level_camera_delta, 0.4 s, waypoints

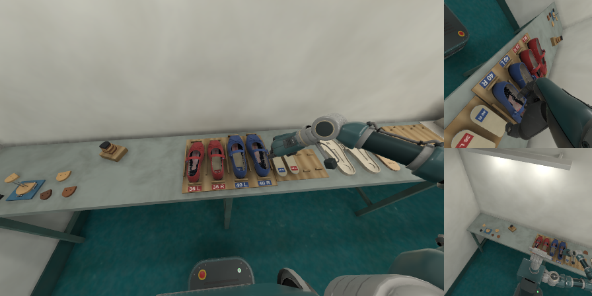R 235 489 365, 17 92 36, -98 20 -6, 37, tips 15 11 124, 16 84 125, 6 43 74, -10 40 66, -21 39 60. Base. Head -5 50. Camera 620, 0 77 64, 100 0 0

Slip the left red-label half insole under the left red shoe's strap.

R595525500506497527493t500504500i500493500m500500499r500500499l499501499 B500500500 E500500
